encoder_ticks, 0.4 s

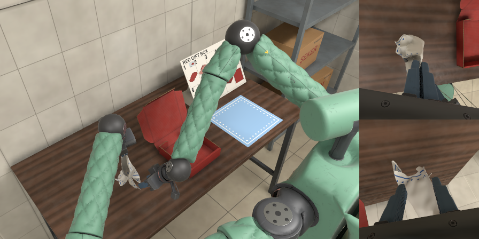R joints 128 -13 -119 114 -116 56 -48, 572 333 174, 64 24 -73, -21 97 13, 42. L joints 86 72 -69 122 97 -86 -147, 658 359 293, 22 -24 -94, -32 -93 16, 2. Torso joints 609. Base. Camera -81 777 1214, 53 -51 -68, -70 -72 0
3508,1900,697,3340,726,2684,1506,42,3030,2871,1263,3434,3149,1066,371,2,609,0,0,2048

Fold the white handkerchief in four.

3470,1882,710,3318,709,2750,1407,42,3031,2873,1263,3435,3149,1066,371,5,609,0,0,2048
